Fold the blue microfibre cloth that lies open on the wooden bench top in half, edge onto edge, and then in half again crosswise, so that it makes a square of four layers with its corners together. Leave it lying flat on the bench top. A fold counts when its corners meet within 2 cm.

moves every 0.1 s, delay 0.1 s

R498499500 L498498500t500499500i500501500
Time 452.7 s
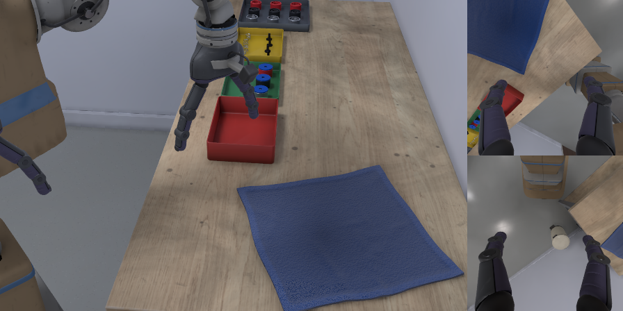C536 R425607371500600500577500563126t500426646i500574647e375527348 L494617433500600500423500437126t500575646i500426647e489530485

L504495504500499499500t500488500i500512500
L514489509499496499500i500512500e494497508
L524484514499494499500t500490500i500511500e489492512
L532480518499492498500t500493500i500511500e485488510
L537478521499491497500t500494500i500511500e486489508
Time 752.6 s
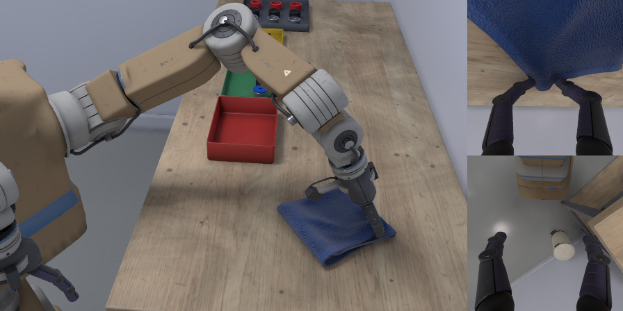C536 R425660372500600500577500563126t500426646i500574647e380586343 L563668433541591512481496598032t500525646i500476647e500592463

L497498505501497500500
L497498505502496500500
L497498504502497501500
L496499504502497501500
L496499504502498500500
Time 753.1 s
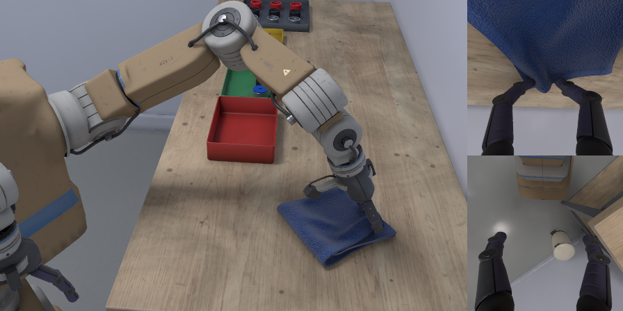C536 R425660371500600500577500563126t500426646i500574647e380586342 L562667436539591516475494597032t500525646i500476647e499591463

L497499503
L498498501501499500500
hold
hold
L499497500497500499500
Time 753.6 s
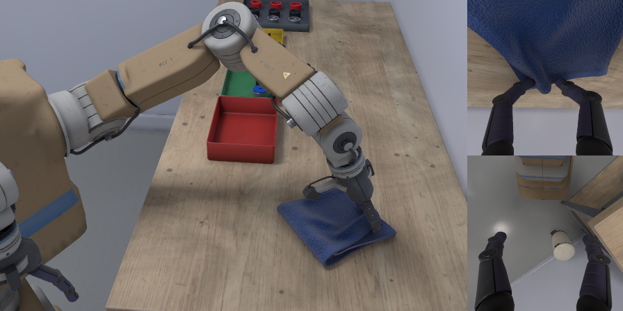C536 R425660371500600500577500563126t500426646i500574647e380586342 L562668437538590518473492596032t500525646i500476647e499591462

L499496500495500498500
L499496500495501498500
L498496499495501498500
L498497500497500499500e499499504
hold
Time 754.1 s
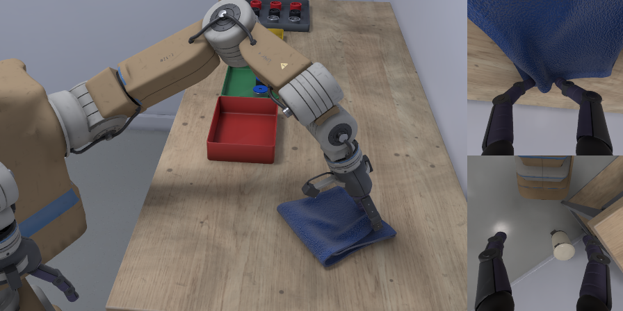C536 R425660372500600500577500563126t500426646i500574647e380586342 L562667436541590511474500597032t500525646i500476647e499591468

L498498500
hold
Lt500505500i500495500
L499498502501502500500t500517500i500483500
L499498503502503501500t500518500i500481500
L499498504502504501500
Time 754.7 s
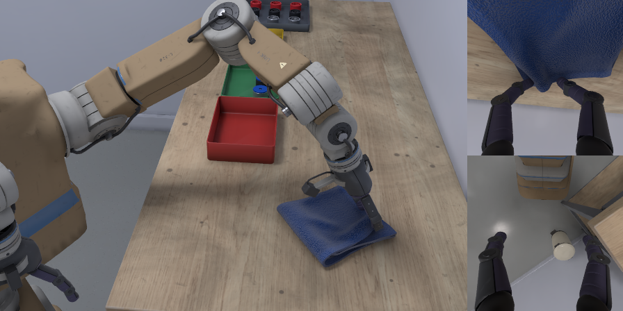C536 R425660371500600500577500563126t500426646i500574647e380586342 L562667436541591511475500597045t500531646i500470647e498590468

L499499504502504500500
L499499504502504500500
L499498504502504500500
L499498504501504500500
L499498503501504500500
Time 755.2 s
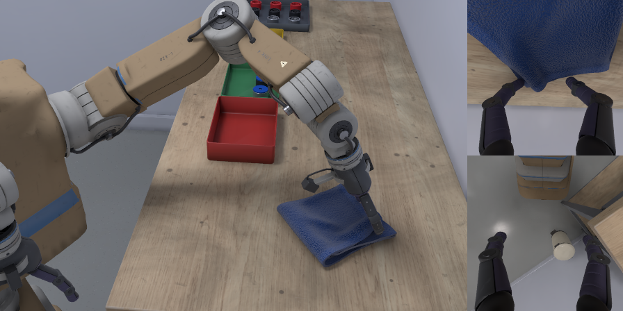C536 R425660372500600500577500563126t500426646i500574647e380586342 L562667438541591511482496598071t500544646i500456647e498590469

L499498504501504500500
L499498504501504500500
L500499504501504500500
L500499503501504500500
L500498503501504500500
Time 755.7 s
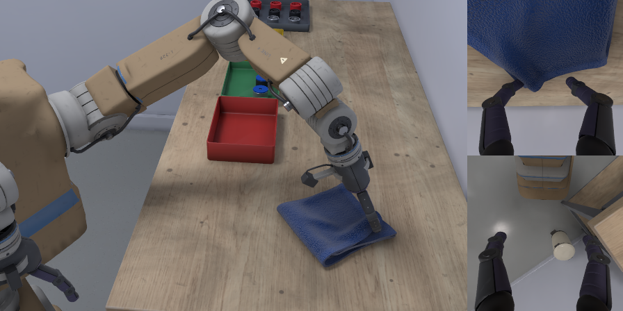C536 R425660372500600500577500563126t500426646i500574647e380586342 L563667440541591510490494599071t500544646i500456647e498590471

L499498503501503500500
hold
L499498501500501500500
L499498501
hold
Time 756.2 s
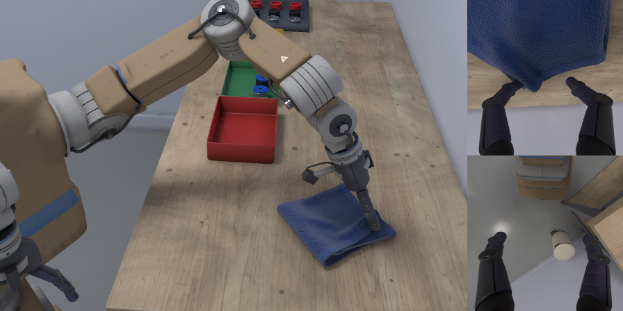C536 R425660371500600500577500563126t500426646i500574647e380586342 L563667441541591509494493600071t500544646i500456647e498590473

L498498501501499499500t500504500i500497500
L496498500503495500500
L494497499506491500500i500497500
L494497499507490500500
L494497499506490501500
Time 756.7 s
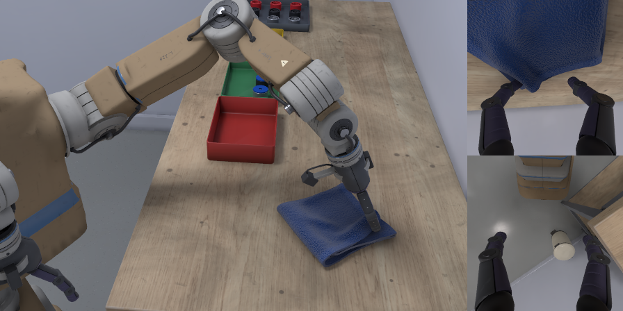C536 R425660372500600500577500563126t500426646i500574647e380586342 L562667441541590516487488599077t500547646i500454647e498589468

L495498499503489501500
L494499499500488501500
L494500500499488501500
L495500499499489501500
L496501500498493500500e499500492
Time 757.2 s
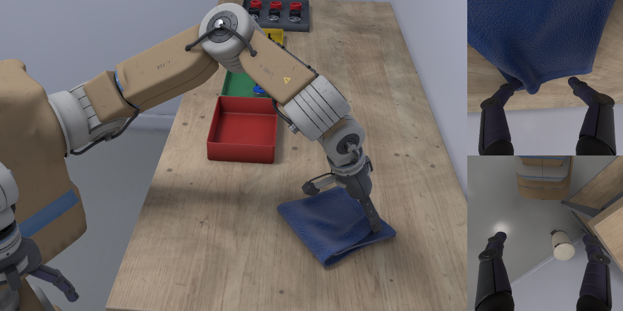C536 R425660372500600500577500563126t500426646i500574647e380586343 L560667441534590528468484593078t500547646i500453647e498590457

L497501501496496498500e499498503
L497501502495498498500
L497502502495499498500
hold
L498499500
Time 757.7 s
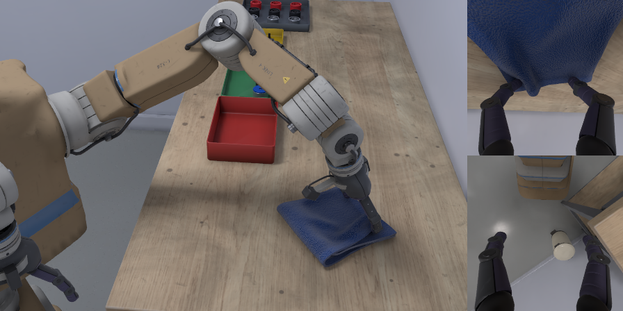C536 R425660372500600500577500563126t500426646i500574647e380586343 L559669441534591524460490591078t500547646i500453647e498589460

hold
hold
L498499501t500506500i500494500
L498499503t500509500i500490500
L497499503i500489499
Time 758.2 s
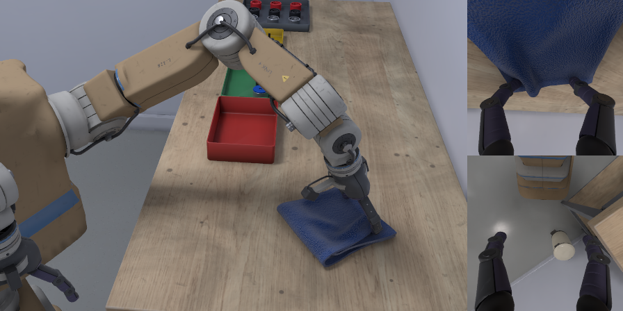C536 R425660371500600500577500563126t500426646i500574647e380586342 L559669441534591524460491591084t500551646i500450647e498589461

L497499503i500491499
L497499503499500500500
L497498503
Li500499500
L498498501i500501500
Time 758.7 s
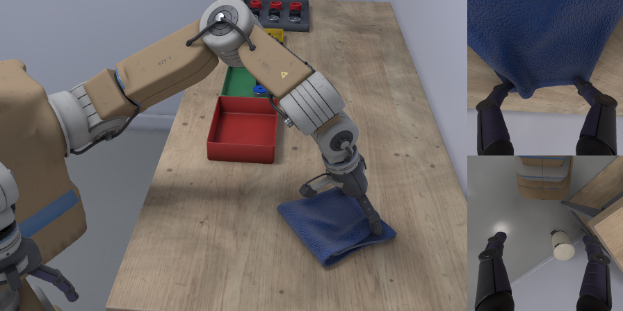C536 R425660372500600500577500563126t500426646i500574647e380586342 L558669443534591523460492591100t500556646i500440646e498589463

Li500502500
Lt500494500i500507501
L499498501500501500500t500486500i500519502
L500496501501503500500t500479499i500531500
L500494501503505499500t500483499
L501492500503506499500i500513498
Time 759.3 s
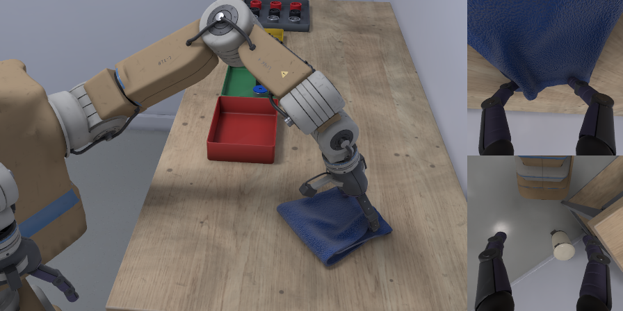C536 R425660371500600500577500563126t500426646i500574647e380586342 L559669443534591523462491592068t500542646i500457648e498589463

L501492500503506500500t500513500i500484499
L502494499501506500500t500522500i500474500
L502496498499504499500t500519500
L500498499499502499500
hold
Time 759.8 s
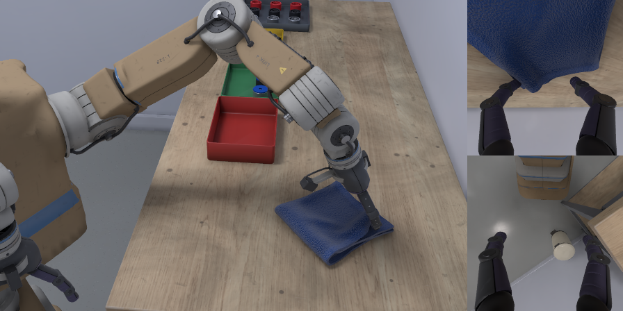C536 R425660371500600500577500563126t500426646i500574647e380586342 L561666442538590522472489595088t500553646i500448647e497588464

hold
hold
L500498499500502500500
L501497498500503500500
L501497497500504500500
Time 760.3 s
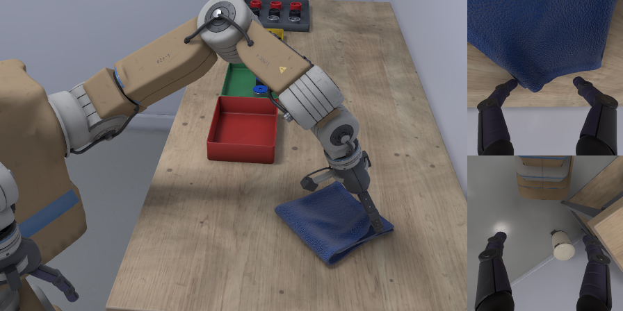C536 R425660371500600500577500563126t500426646i500574647e380586342 L561666442538590521474489596095t500556646i500445647e497588464

L501497496500504500500
L502497497499504500500
L502497497499504499500
L501497494498505499500
L501495491498506499500
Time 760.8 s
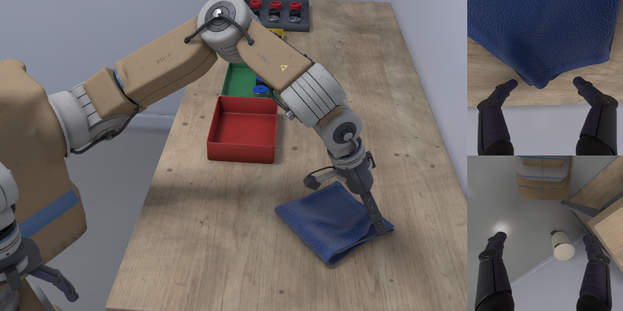C536 R425660372500600500577500563126t500426646i500574647e380586342 L563666440540590517481490598095t500556646i500444646e497588464

L501494490498507500500
L501494490498507500500
L500496493
L499498498499501499500
L498498500
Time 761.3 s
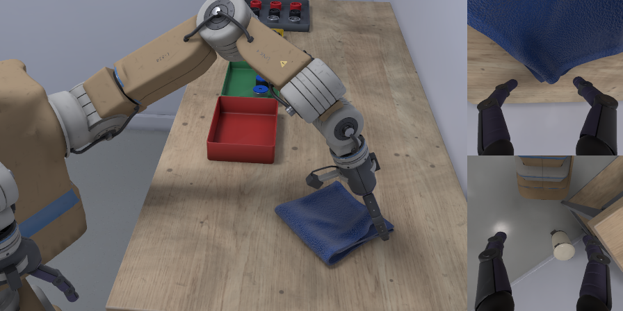C536 R425660371500600500577500563126t500426646i500574647e380586342 L564664435542590510491493599095t500556646i500444646e497587465

hold
L499497501500501500500t500491500i500506500
L503492501501505500500t500485500i500512500
L507486502502511499500t500488500i500512500
L511484502503515498500i500512500
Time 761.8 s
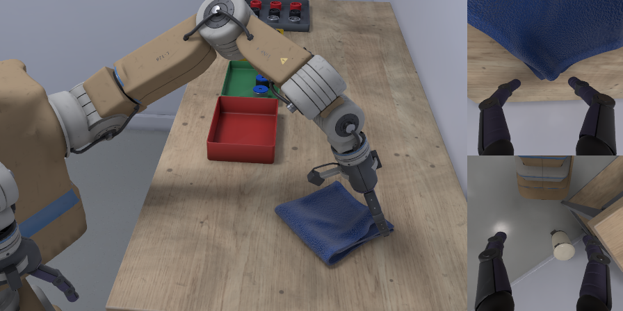C536 R425660371500600500577500563126t500426646i500574647e380586342 L565663435542590508496493600076t500545646i500452646e497587466

L512485503503517497500i500512500
L511491501503518497500t500497500i500512500
L511496501504519497500t500493500i500512500
L510498500504519497500t500488500i500512500
L510498499503518497500t500488500i500512500
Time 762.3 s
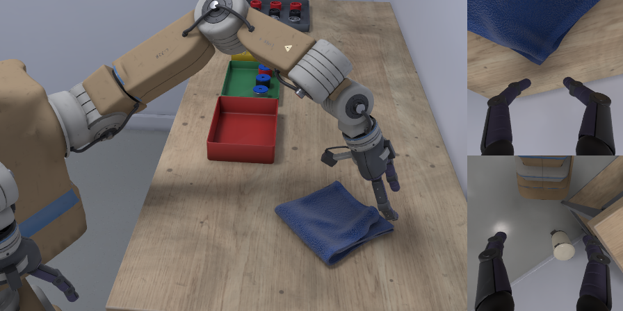C536 R425660372500600500577500563126t500426646i500574647e380586342 L573658436547588499528486595051t500537646i500470647e496586469

L509498499503518497500t500488500i500510500
L508498499503518497500t500488500i500505500
L508498499503518498500t500497500i500505499
L508498499504519498500t500488496i500520493
L508499499504519497500t500494498i500508497
